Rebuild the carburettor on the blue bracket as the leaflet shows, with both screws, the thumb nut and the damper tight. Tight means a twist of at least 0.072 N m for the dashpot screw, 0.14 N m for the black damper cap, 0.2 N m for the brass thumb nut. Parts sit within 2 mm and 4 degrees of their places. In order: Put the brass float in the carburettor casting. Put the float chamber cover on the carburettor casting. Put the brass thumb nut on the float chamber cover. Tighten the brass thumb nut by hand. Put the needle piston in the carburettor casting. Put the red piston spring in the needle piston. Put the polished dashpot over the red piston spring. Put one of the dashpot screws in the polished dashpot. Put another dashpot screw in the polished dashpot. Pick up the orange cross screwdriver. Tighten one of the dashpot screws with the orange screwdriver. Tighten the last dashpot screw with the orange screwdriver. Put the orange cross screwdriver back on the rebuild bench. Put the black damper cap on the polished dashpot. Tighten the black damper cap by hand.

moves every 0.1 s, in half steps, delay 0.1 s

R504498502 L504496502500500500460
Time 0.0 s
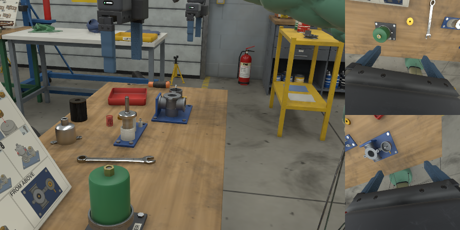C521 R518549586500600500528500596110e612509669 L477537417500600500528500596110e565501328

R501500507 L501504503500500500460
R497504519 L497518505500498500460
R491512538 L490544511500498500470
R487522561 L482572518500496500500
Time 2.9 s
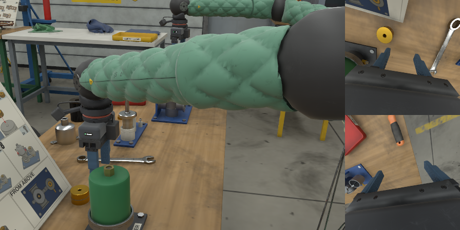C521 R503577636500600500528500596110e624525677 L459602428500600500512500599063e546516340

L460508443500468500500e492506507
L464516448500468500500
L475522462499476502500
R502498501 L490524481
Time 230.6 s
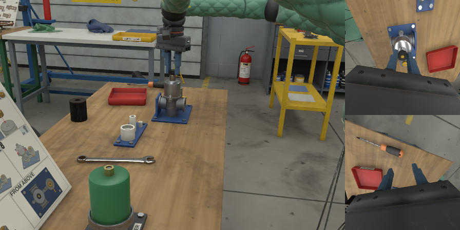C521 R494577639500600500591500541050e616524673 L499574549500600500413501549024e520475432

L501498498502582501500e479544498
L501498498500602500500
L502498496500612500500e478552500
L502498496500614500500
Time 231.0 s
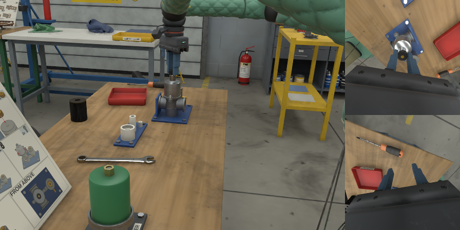C521 R493577639500600500591500541050e616524673 L499574549500600499449501586024e518480429

L502498496500614500500e480548499
L502498496501614498500
L502498496500612500500e482546504
L502498496500612500500
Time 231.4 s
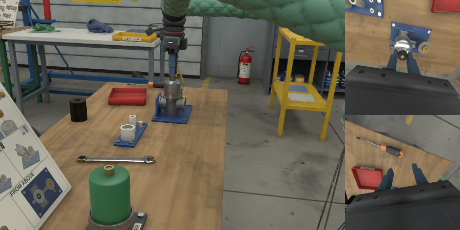C521 R493577639500600500591500541050e616524673 L499574549500600500530500595024e514488426

L502498496500612500500e486542506
L502498496498614499500
L501498498498614499500e486540509
L501498498500616500500
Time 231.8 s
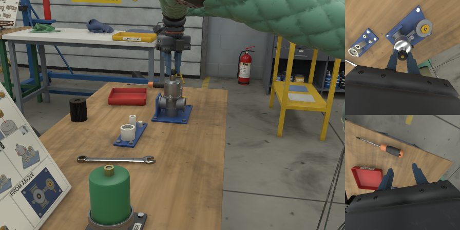C521 R494577639500600500591500541050e616524673 L499574549500600500590500544024e512495425

L501498498500612500500e489536508
L501498498500614500500
L501498498500614500500e491534509
L501498498498612499500
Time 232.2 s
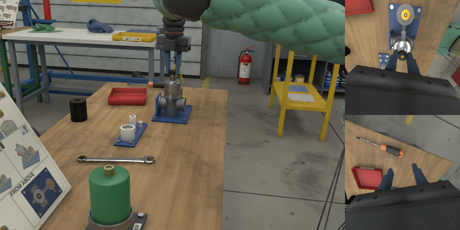C521 R493577639500600500591500541050e616524673 L499574549500600500588500453024e510502423

L501498498498614499500e491532513
L501498498500612500500
L501498498500614500500e493530510
L501498498498614499500
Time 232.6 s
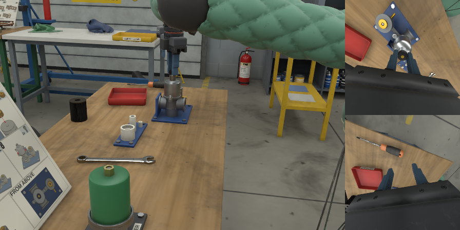C521 R493577639500600500591500541050e616524673 L498574549500600500526500403024e509507423

L501498498498612499500e494526512
L501498498500614500500
L501498498500616500500e494528512
L501498498500610500500
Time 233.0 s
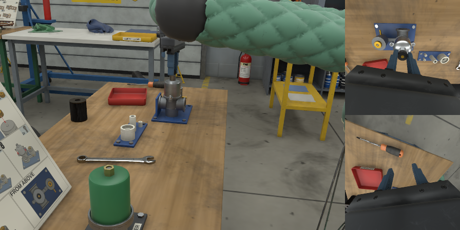C521 R493577639500600500591500541050e616524673 L498574549500600500446500416024e508511423

L501498498500592500500e495520513
L501498498500570500500
L501498498500538500500
L501498498500514500500
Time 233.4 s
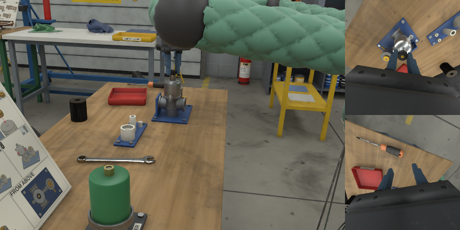C521 R494577639500600500591500541050e616524673 L499574549500600500408500461024e508514423

hold
hold
L501498498500500500512
hold
hold
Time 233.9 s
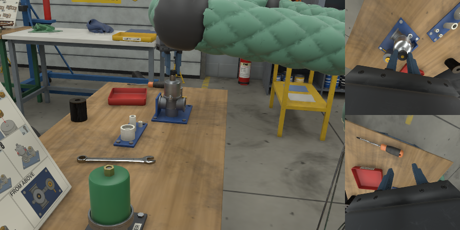C521 R493577639500600500591500541050e616524673 L498574549500600500407500464030e508514423

hold
L504496497500494500500
L504496497500474500500
L502496496500448500500e500496509
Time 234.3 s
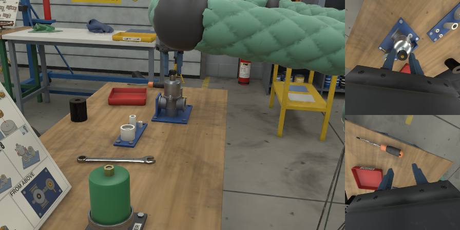C521 R493577639500600500591500541050e616524673 L499574549500600500408500460036e508514423

L502496496500420500500
L502496496500400500500e501490512
L503498499500388500500
L501496498501386503500e502488510
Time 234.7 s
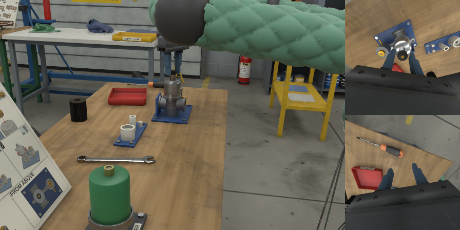C521 R493577639500600500591500541050e616524673 L499574549500600500447500415036e508510423

L502498496499386502500
L502496496500388500500e502488510
L501498498500390500500
L501496498502390501500e502486514
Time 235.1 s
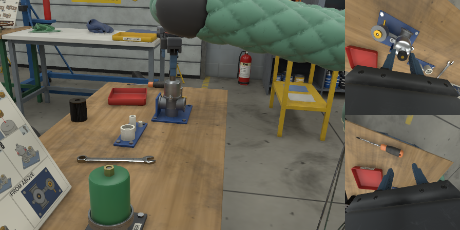C521 R493577639500600500591500541050e616524673 L499574549500600500527500404036e509506423

L501498498502388501500
L502496496500388500500e503486513
L502498496500386500500
L501494498500388500500e504480518
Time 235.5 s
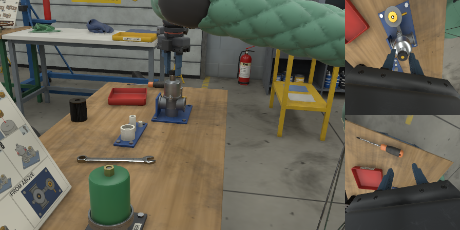C521 R494577639500600500591500541050e616524673 L499574549500600500589500453036e510501424

L502498496500388500500
L503496499500388500500e504482518
L504498497500388500500
L501496498499386502500e504480518
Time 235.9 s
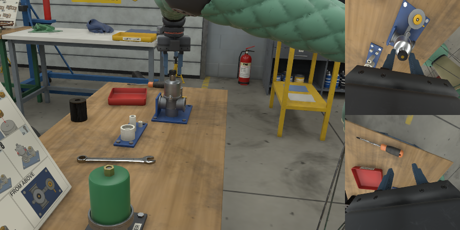C521 R494577639500600500591500541050e616524673 L499574549500600500595500532036e512495425

L502496496500382500500
L501496498502384501500e506478519
L500498496502382501500
L501494498500382500500e510472521
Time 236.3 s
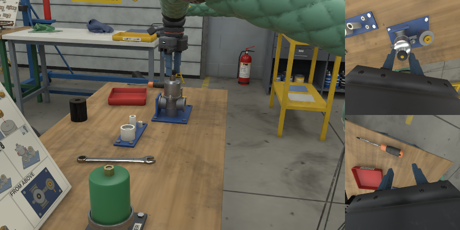C521 R493577639500600500591500541050e616524673 L498574549500600500538500593036e514489426

L503496499500382500500
L503496499499384502500e510472528
L502498496499384502500e511470526
L502496496502382501500
